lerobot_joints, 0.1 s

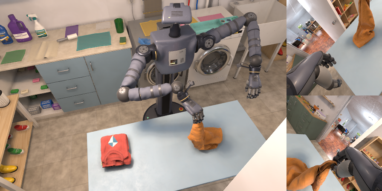R joints 77 39 -73 116 42 -66 53, 570 -44 286, 28 14 -95, 85 42 31, 0, tips 16 48 121, 20 62 126, 3 57 124, -12 54 122, -28 57 109. L joints 17 109 -39 121 99 -21 -3, 430 402 203, 8 -4 -100, -92 37 -9, 51, tips 15 -14 125, 21 -80 125, 4 -80 125, -13 -81 122, -28 -82 110. Torso joints 730. Base. Camera 1121 -456 1237, -65 13 -75, 26 96 -6
{"right_j1.pos": 76.7, "right_j2.pos": 38.5, "right_j3.pos": -72.8, "right_j4.pos": 115.5, "right_j5.pos": 41.8, "right_j6.pos": -66.0, "right_j7.pos": 53.4, "right_grip.pos": 0, "right_thumb_x.pos": 16.2, "right_thumb_y.pos": 47.9, "right_thumb_z.pos": 120.8, "right_index_x.pos": 19.6, "right_index_y.pos": 62.1, "right_index_z.pos": 125.5, "right_middle_x.pos": 3.4, "right_middle_y.pos": 57.3, "right_middle_z.pos": 124.0, "right_ring_x.pos": -12.5, "right_ring_y.pos": 54.3, "right_ring_z.pos": 121.7, "right_little_x.pos": -27.8, "right_little_y.pos": 56.7, "right_little_z.pos": 109.3, "left_j1.pos": 17.2, "left_j2.pos": 108.8, "left_j3.pos": -38.9, "left_j4.pos": 121.1, "left_j5.pos": 98.5, "left_j6.pos": -21.4, "left_j7.pos": -3.4, "left_grip.pos": 53, "left_thumb_x.pos": 14.8, "left_thumb_y.pos": -14.2, "left_thumb_z.pos": 124.5, "left_index_x.pos": 21.0, "left_index_y.pos": -79.7, "left_index_z.pos": 125.5, "left_middle_x.pos": 3.8, "left_middle_y.pos": -79.8, "left_middle_z.pos": 125.5, "left_ring_x.pos": -12.7, "left_ring_y.pos": -80.5, "left_ring_z.pos": 121.6, "left_little_x.pos": -27.7, "left_little_y.pos": -82.0, "left_little_z.pos": 109.5, "t1.pos": 729.8, "forward.pos": 0.0, "left.pos": 0.0, "turn_left.pos": 0.0}

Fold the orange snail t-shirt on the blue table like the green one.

{"right_j1.pos": 76.8, "right_j2.pos": 38.5, "right_j3.pos": -72.8, "right_j4.pos": 115.5, "right_j5.pos": 41.8, "right_j6.pos": -66.1, "right_j7.pos": 53.4, "right_grip.pos": 0, "right_thumb_x.pos": 19.1, "right_thumb_y.pos": 66.0, "right_thumb_z.pos": 111.6, "right_index_x.pos": 19.6, "right_index_y.pos": 43.7, "right_index_z.pos": 118.5, "right_middle_x.pos": 4.1, "right_middle_y.pos": 52.4, "right_middle_z.pos": 121.8, "right_ring_x.pos": -12.5, "right_ring_y.pos": 54.9, "right_ring_z.pos": 121.7, "right_little_x.pos": -27.8, "right_little_y.pos": 56.6, "right_little_z.pos": 109.3, "left_j1.pos": 17.2, "left_j2.pos": 108.8, "left_j3.pos": -38.9, "left_j4.pos": 121.1, "left_j5.pos": 98.6, "left_j6.pos": -21.4, "left_j7.pos": -3.5, "left_grip.pos": 53, "left_thumb_x.pos": 15.0, "left_thumb_y.pos": -14.1, "left_thumb_z.pos": 124.5, "left_index_x.pos": 21.0, "left_index_y.pos": -79.9, "left_index_z.pos": 125.5, "left_middle_x.pos": 3.8, "left_middle_y.pos": -79.6, "left_middle_z.pos": 125.4, "left_ring_x.pos": -12.8, "left_ring_y.pos": -80.7, "left_ring_z.pos": 121.6, "left_little_x.pos": -27.5, "left_little_y.pos": -82.7, "left_little_z.pos": 109.6, "t1.pos": 729.8, "forward.pos": 0.0, "left.pos": 0.0, "turn_left.pos": 0.0}
